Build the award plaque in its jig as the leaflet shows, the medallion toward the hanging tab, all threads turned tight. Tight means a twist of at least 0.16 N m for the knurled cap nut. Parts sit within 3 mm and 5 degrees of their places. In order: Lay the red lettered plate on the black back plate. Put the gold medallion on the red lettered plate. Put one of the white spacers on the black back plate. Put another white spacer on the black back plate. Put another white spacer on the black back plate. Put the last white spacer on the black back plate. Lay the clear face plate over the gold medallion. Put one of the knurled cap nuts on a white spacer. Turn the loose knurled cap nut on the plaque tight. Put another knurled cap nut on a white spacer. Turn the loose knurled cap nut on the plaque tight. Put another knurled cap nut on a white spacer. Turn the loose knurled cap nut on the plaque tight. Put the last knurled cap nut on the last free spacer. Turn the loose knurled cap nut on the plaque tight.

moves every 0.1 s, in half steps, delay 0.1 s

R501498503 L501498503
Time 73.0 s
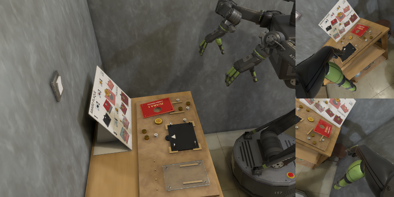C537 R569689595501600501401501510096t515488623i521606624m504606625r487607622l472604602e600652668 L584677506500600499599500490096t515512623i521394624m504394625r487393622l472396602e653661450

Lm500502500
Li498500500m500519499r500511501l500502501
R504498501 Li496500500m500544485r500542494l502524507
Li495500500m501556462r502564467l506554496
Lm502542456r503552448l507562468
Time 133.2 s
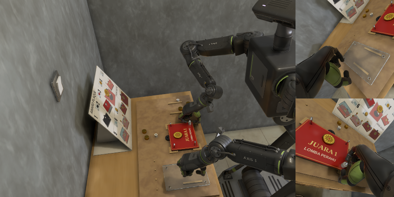C537 R528742516494600501401494514016t517525607i517568608m507544574r490540564l479539559e537672583 L518723421500600500593500463017t517476607i517431607m506456574r490460566l478461559e601657368

R475446492499526497500e489476475
R439466480499538497500e485486462
R412484472499544497500
R405494469499544496500
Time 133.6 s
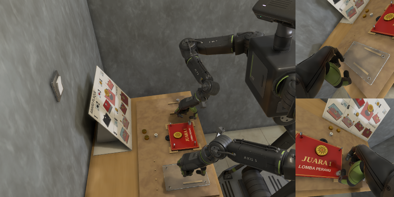C537 R519733512496600501407495536016t517525607i517568608m507544574r490540566l478539560e534669575 L519722421500600500593500463017t517476607i517431607m506456574r490460566l478461559e601657368

R402496470497544497500
R404496471498546499500
R408506472498546499500e492508413
R420526474496544499500e499514413
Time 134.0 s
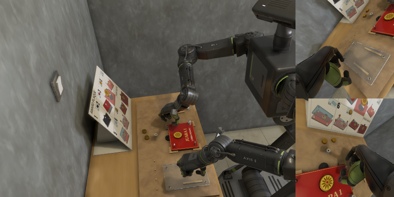C537 R497733505499600502425498566016t517525607i517568608m507544574r490540566l478539560e532671559 L518723421500600500593500463017t517476607i517431607m506456574r490460566l478461559e601657368

R437540482498540499500
R459544489498532499500
R478532495497520501500
R493514502
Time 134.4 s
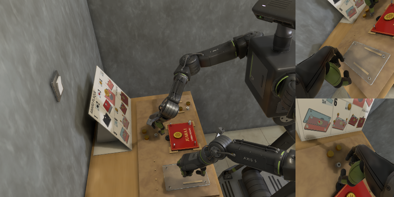C537 R485741501501600500446501584016t517525607i517568608m507544574r490540566l478539560e534676545 L518723421500600500593500463017t517476607i517431607m506456574r490460566l478461559e601657368

hold
hold
hold
hold
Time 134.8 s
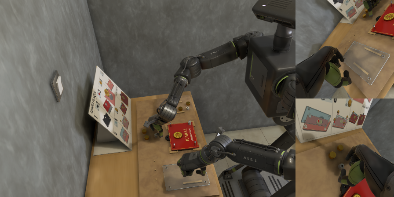C537 R484742501500600500447500585016t517525607i517568608m507544574r490540566l478539560e534677545 L518722421500600500593500463017t517476607i517431607m506456574r490460566l478461559e601657368

R502498501
R502502501
R504508501
R504510501
R502508501
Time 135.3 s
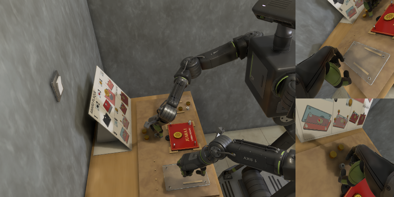C537 R484744501500600500447500585016t517525607i517568608m507544574r490540566l478539560e534678544 L518723421500600500593500463017t517476607i517431607m506456574r490460566l478461559e601657368

R502508501
R504510501
R503510503
R501508503e506514496
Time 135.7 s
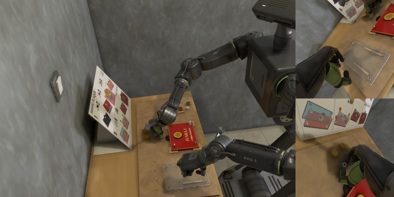C537 R484746500500600500447500585016t517525607i517568608m507544574r490540566l478539560e535679544 L518723421500600500593500463017t517476607i517431607m506456574r490460566l478461559e601657368

R501504503e506518496
R502502501
R503504503
R503502503
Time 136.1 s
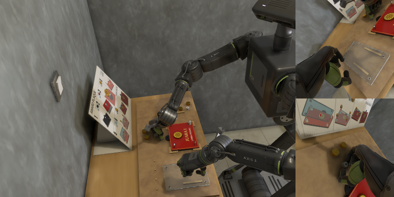C537 R484748500500600500447500585016t517525607i517568608m507544574r490540566l478539560e536682544 L518723421500600500593500463017t517476607i517431607m506456574r490460566l478461559e601657368

R501502503
R502498501
hold
hold
hold
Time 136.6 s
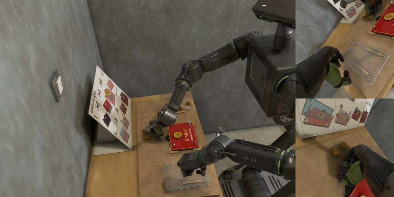C537 R484748500500600500447500585016t517525607i517568607m507544574r490540566l478539560e536682544 L518723421500600500593500463017t517476607i517431607m506456574r490460566l478461559e601657368

hold
Ri500501501
R501496503t501512500i501489501
R501494503502498501500t500502499i500498499
R502494501t501504498i501496498m500500497r500500498l501501498
Rt501503498i501497498r500500497
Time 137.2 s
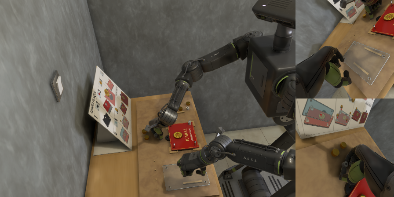C537 R484747500500600501446499584009t517530606i518564607m507544573r490540565l479539559e536681543 L518723421500600500593500463017t517476607i517431607m506456574r490460566l478461559e601657368

R503496503m500500497r500500497l501501497
Rt500501501i500497501m500500503r500500502l500499502
Rt500497501i500501501l500499502
Rt500500499i500499499m500500501r500500501l500500501
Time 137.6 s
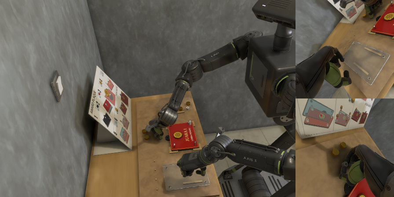C537 R484747500500600501446499584005t518532606i518561607m507544573r490540565l479539559e536681544 L518723421500600500593500463017t517476607i517431607m506456574r490460566l478461559e601657368

Rt500502498i500497498m500500497r500500497l501500497
Rt500504499i500496499
R502496501m500500497r500500497l501500497
R502490501t500503500i500496499m500500497r500500497l500500497
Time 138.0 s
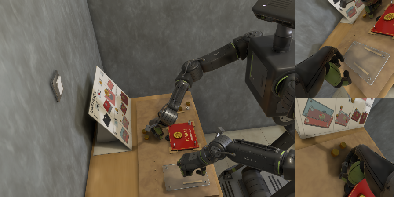C537 R484747500500600501446499584004t518533605i518560607m507544570r490540562l479539556e536681544 L518723421500600500593500463017t517476607i517431607m506456574r490460566l478461559e601657368

R501476503500492500500t500504499m500500497
R501460503500480500500i501496499m500500497r500500497l500500498
R506452506500464500500t500502499i500498499m500500497r500501498l500501498
R515452511499448502500t500501500r499502499l500501499
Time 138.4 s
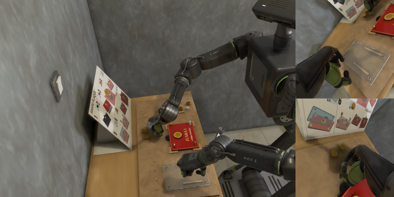C537 R485740500500600501434499575003t518533606i518560608m507544567r491540559l479539553e534677550 L518723421500600500593500463017t517476607i517431607m506456574r490460566l478461559e601657368

R525458521499438502500m499500500l500501500e492466588
R535460528500436500500m500500502r500501501l500500501e499462594
R544470533501436498500
R552484536500438500500t500502499i501496499m500500501
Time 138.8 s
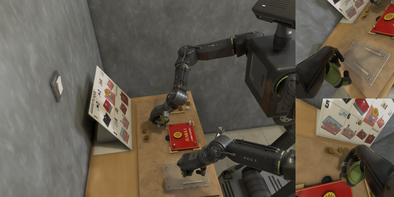C537 R492732506499600501407499536004t518533606i518560608m507544567r490541559l478540554e534670571 L518722421500600500593500463017t517476607i517431607m506456574r490460566l478461559e601657368

R550498535500436500500t500503498i501496498m500500499r500500499l500501500
R542504533500436500500m500501498r499501499l500501499e529488585
R535510528500444500500t500504499i501496498m500500497r499501498l500501498e529488573
R529516522498458499500t500502500i500497499m500501498
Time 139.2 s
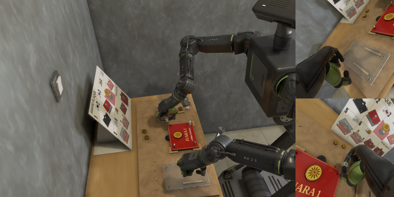C537 R501733513499600501400499490004t518533606i519560608m507544566r490542558l478541553e540668589 L518722421500600500593500463017t517476607i517431607m506456574r490460566l478461559e601657368

R521516513498472499500t500501500i500498499m500499500r501500500l501500500
Rm500500502r500499501l501499502
R501500503500498500500r500499502
Rm500500502
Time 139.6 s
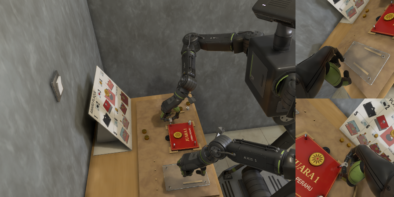C537 R504735514499600500403499478004t518533606i518560608m506544566r490541559l479540554e542668594 L518723421500600500593500463017t517476607i517431607m506456574r490460566l478461559e601657368

hold
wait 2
R501496504
hold
R501498503
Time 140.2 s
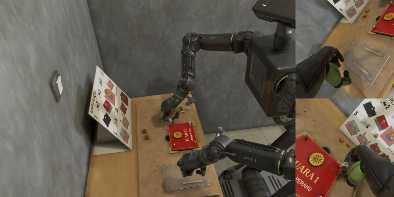C537 R503735514499600500402499478004t518533606i518560608m507544567r490541560l479540554e542668594 L518723421500600500593500463017t517476607i517431607m506456574r490460566l478461559e601657368

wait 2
R502500501
R502504501
R502506501
R502506501
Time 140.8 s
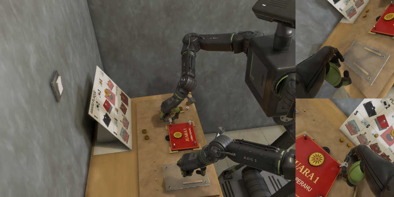C537 R503736514499600500402499478004t518533606i518560608m507544567r490541560l479540554e542669594 L518723421500600500593500463017t517476607i517431607m506456574r490460566l478461559e601657368

R502506501
R502506501
R503506503
R503508503
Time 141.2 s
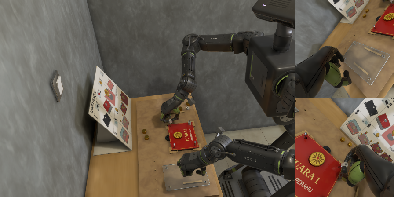C537 R503738514499600500402499478004t518533606i518560608m507544567r490541560l479540554e542670593 L518723421500600500593500463017t517476607i517431607m506456574r490460566l478461559e601657368

R501508503
R501508503
R501508503
R502510501
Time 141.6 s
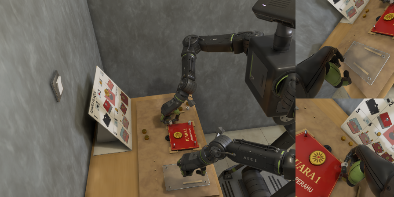C537 R503740514499600500402499478004t518533606i518560608m507544567r490541560l479540554e542671593 L518723421500600500593500463017t517476607i517431607m506456574r490460566l478461559e601657368

R502510501
R501510503
R501510503
R501508503
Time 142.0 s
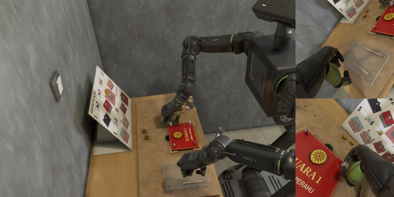C537 R503743514499600500402499478004t518533606i518560608m507544567r490541560l479540554e542673593 L518723421500600500593500463017t517476607i517431607m506456574r490460566l478461559e601657368

R501506503
R501506503
hold
R501502503
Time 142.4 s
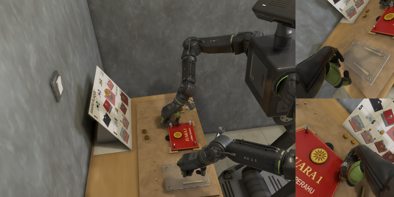C537 R503744514499600500402499478004t518533606i518560608m507544567r490541560l479540554e542674593 L518723421500600500593500463017t517476607i517431607m506456574r490460566l478461559e601657368

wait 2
Rm500500501r500500501
Rt500501500i500499500r500500501
Rt500499500i500501500m500500499r500500499
Rt500497500i500503500m500500499r500500499
Rt500495500i500505500
Rt499492500i499508500m500500503r500500502l500500502
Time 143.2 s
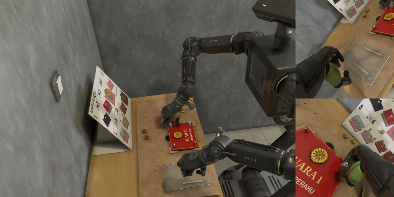C537 R503745514499600500402499478006t518531606i518562607m507544567r490541560l479540554e542674593 L518723421500600500593500463017t517476607i517431607m506456574r490460566l478461559e601657368

Rt499495501m500500505r500499504
Rt499497500m500500506r500499505
Rr500499504l500500502
R502496501
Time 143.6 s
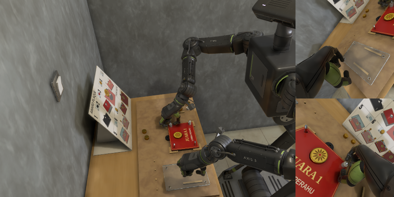C537 R503745514499600500402499478016t517525607i517569608m507544572r490540564l478540556e542674593 L518723421500600500593500463017t517476607i517431607m506456574r490460566l478461559e601657368

R502494501m500500501l500500502
R502484501r500500501
R503474503500498500500e497478503
R503462503500486500500l500500501
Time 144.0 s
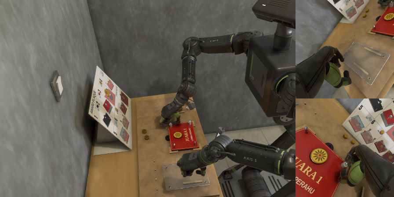C537 R503743514499600500402499478016t517525606i517569608m507544574r490540566l478540558e542672593 L518723421500600500593500463017t517476607i517431607m506456574r490460566l478461559e601657368

R504456506500470500500
R515460519500452500500
R525472533500436500500l501499501
R536482545500430500500e544452565
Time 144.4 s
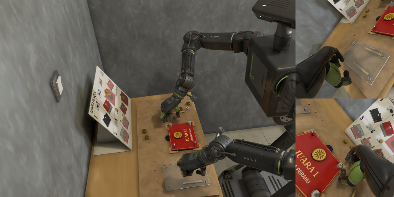C537 R505735517500600500412500452016t517525606i517569608m507544574r490540566l478540559e547664602 L518723421500600500593500463017t517476607i517431607m506456574r490460566l478461559e601657368

R540490553500430500500
R539494548500438500500e538452540 Le498498499
R534496543500446500500e527458526
R531498541500450500500
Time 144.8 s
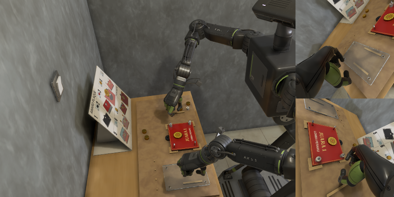C537 R513733527500600500445500416016t517525606i517569608m507544574r490540566l479539560e555654612 L519722421500600500593500463017t517476607i517431607m506456574r490460566l478461559e601656368

R531500541500452500500e529506526
R533502542502450501500e536534533
R534502545503446499500e529536526
R536510545501438498500
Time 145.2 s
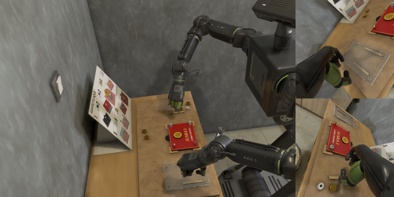C537 R520733536499600500480500402016t517525606i517569608m507544574r490540566l479539560e562658618 L518723421500600500593500463017t517476607i517431607m506456574r490460566l478461559e601657368

R534518543500430500500
R532528538500428500500
R527530532502430501500
R520530523502442501500e475512479
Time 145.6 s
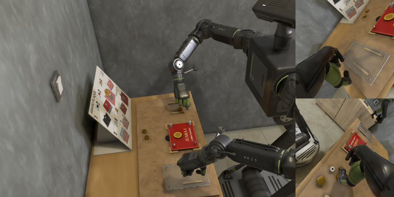C537 R527738544500600499530499405016t517525606i517569608m507544574r490540566l479539560e562664618 L518722421500600500593500463017t517476607i517431607m506456574r490460566l478461559e601657368

R514528515500458500500
R508516509500478500500
hold
hold
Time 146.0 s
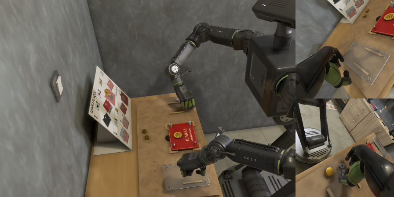C537 R529742547500600499554499416016t517525606i517569608m507544574r490540566l479539560e560665616 L518723421500600500593500463017t517476607i517431607m506456574r490460566l478461559e601657368

R502498501
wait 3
R503500499
hold
hold
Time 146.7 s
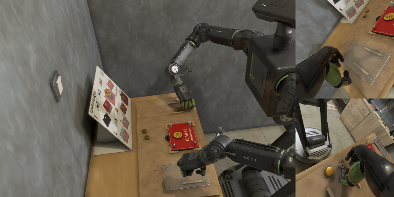C537 R529743547500600499554500416016t517525606i517569608m507544574r490540566l479539560e559665616 L518723421500600500593500463017t517476607i517431607m506456574r490460566l478461559e601657368

hold
R501500503
R501506503
R501510503
R502510501
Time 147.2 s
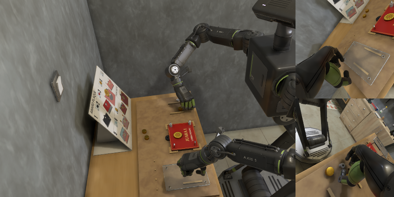C537 R529744547500600500554499416016t517525606i517569608m507544574r490540566l479539560e559666616 L518722421500600500593500463017t517476607i517431607m506456574r490460566l478461559e601657368

R502508501502498501500
R502508501
R502510501500500500500
R500510500
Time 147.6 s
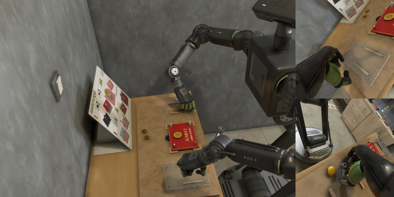C537 R529747547500600500554500416016t517525606i517569608m507544574r490540566l479539560e559667615 L518723421500600500593500463017t517476607i517431607m506456574r490460566l478461559e601657368

R500506500
R502504501
R502504501
R502504501
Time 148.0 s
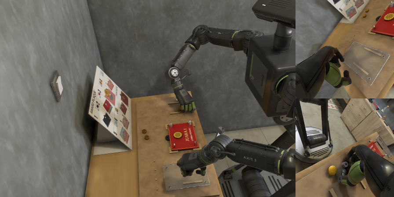C537 R529748547500600500554500416016t517525606i517569607m507544574r490540566l479539560e558668614 L518722421500600500593500463017t517476607i517431607m506456574r490460566l478461559e601657368

R502498501
Ri500500501
R501498503
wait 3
R501496503t500505500i500495500
R501494504t501510500i501493500
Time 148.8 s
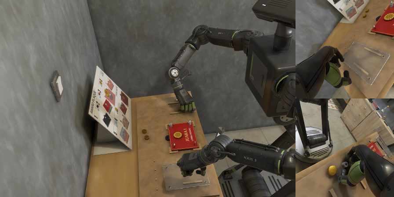C537 R529748547500600500554500416016t517525606i517569608m507544574r490540566l479539560e559668615 L518723421500600500593500463017t517476607i517431607m506456574r490460566l478461559e601657368

Rt500503499i500498499m500500499r500500499l500500499
Rt501503498i501497498m500500497r500500497l500500497
Rt500505500i500495500m500500501r500501500l500501500
Ri500496501r500500501l500500501
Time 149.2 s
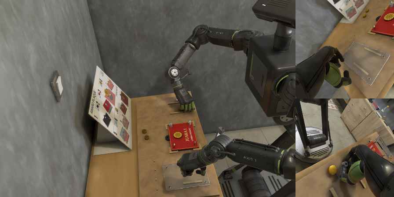C537 R529747548500600500554500416007t518531605i518563606m507544572r490540564l479539558e559667615 L518722421500600500593500463017t517476607i517431607m506456574r490460566l478461559e601657368

Rt500501501i500497501
Rt500497500i500500499
Rt501499498i501497498m500500498r500501498l500500499
R502498501t501502498i501496498m500500497r500500497l501500497
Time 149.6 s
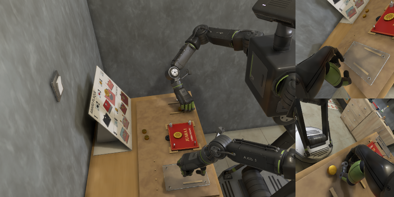C537 R529747547500600500554500416005t518532606i518561607m507543574r490540566l479539560e559667615 L518722421500600500593500463017t517476607i517431607m506456574r490460566l478461559e601657368

R504492501m500500497
R504484501t500504499i500497499m500500497r500500497l501501497
R502462501500504500500i500496499m500500497r500500497l501500497
R501442496500506500500m500500497r500500497
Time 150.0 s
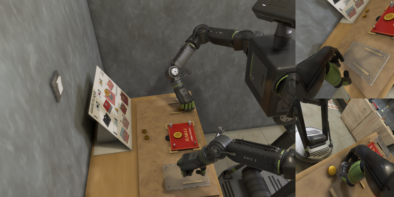C537 R529745548500600500554500416003t518533605i518560607m507544570r490540562l479540556e560666616 L518723421500600500593500463017t517476607i517431607m506456574r490460566l478461559e601657368

R493436477500508500500m500500497r500500497l500500498
R486442451500510500500t500504499i501495498m500500497r500500497l500500498
R478464426500510500500e457484463
R470486410500512500500m500500497r500501498l500501498e443492444
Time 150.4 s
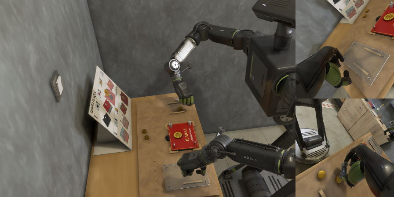C537 R527732540500600500548500412003t518534606i518559608m507544567r491540559l479540553e556662613 L519722421500600500593500463017t517476607i517431607m506456574r490460566l478461559e601657368

R468498405500512500500e443500437
R470498404497512501500e449502437
R471498407497512501500m500501498r499501499l500501499e451502431
R470496406499512502500
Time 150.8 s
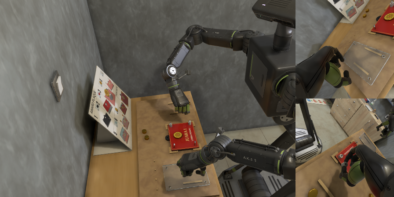C537 R520732519500600500540500408003t518534606i518559608m507544564r491541557l479541552e544662598 L518723421500600500593500463017t517476607i517431607m506456574r490460566l478461559e601657368

R471498409500512500500
R471498409498510499500r500502499
R470498406497510501500e466504416
R469496408499512502500e473498415
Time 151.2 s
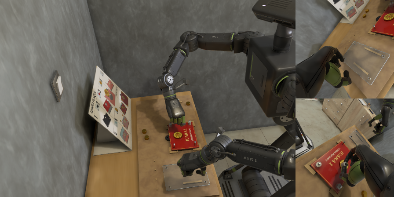C537 R513732498501600500532500405003t518534606i518559608m507545563r490542556l478541551e535663580 L518723421500600500593500463017t517476607i517431607m506456574r490460566l478461559e601657368

R471496413499512502500e478502417
R477500423497512501500e486508428
R482512444499510502500e491514443
R488522465499506502500e497516459
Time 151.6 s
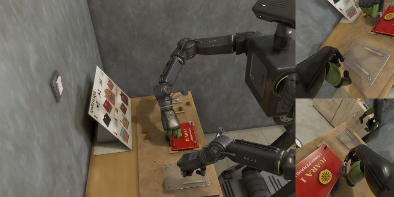C537 R506733480501600500524500403003t518534606i518559608m507545563r490543556l478541551e532664564 L518723421500600500593500463017t517476607i517431607m506456574r490460566l478461559e601657368

R497516484
hold
hold
hold
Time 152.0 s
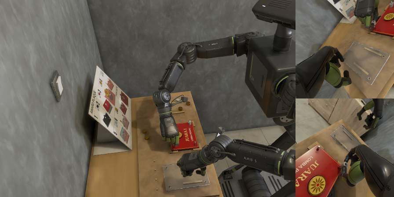C537 R505736476500600500522500402003t518534606i518559608m507545563r490543556l478541551e532666562 L518722421500600500593500463017t517476607i517431607m506456574r490460566l478461559e601657368

hold
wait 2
R501496504
hold
hold
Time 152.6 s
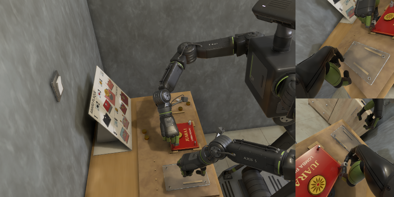C537 R505736476500600500522500402003t518534606i518559608m507545563r490543556l478541551e532665562 L518723421500600500593500463017t517476607i517431607m506456574r490460566l478461559e601657368

hold
R501500503
R499504502
R499506502
R499506502
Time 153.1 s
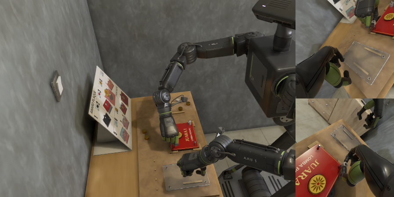C537 R505737477500600500522500402003t518534606i518559608m507545563r490543556l478541551e532666562 L518723421500600500593500463017t517476607i517431607m506456574r490460566l478461559e601657368

R501506503
R504504501
R504504501
R501506503
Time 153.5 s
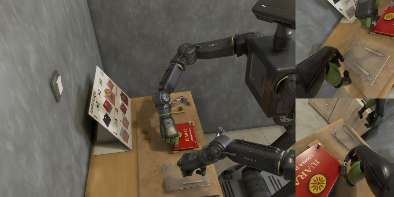C537 R505738476500600500522500403003t518534606i518559608m507545563r490543556l478541551e532667561 L518723421500600500593500463017t517476607i517431607m506456574r490460566l478461559e601657368

R501508503
R501508503
R501508503
R501510503
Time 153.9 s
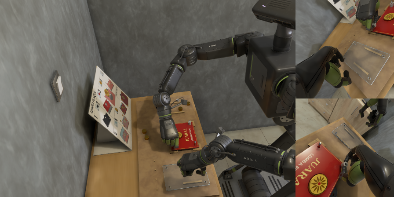C537 R505740476500600500522500403003t518534606i518559608m507545563r490543556l478541551e532669561 L518723421500600500593500463017t517476607i517431607m506456574r490460566l478461559e601657368

R501510503
R501498503
R503496503
hold
